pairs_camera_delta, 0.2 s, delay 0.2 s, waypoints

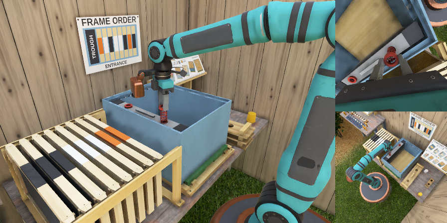R -18 -26 890, 2 90 45, 40 40 -82, 39. Base. Camera 716, -1 -90 -44

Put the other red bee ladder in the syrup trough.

position x=+1 y=+58 z=+28 rotation rx=-0.6 ry=-0.2 rz=+0.3 grip=-5 | base forward=+0 left=+0 turn_left=+0.0
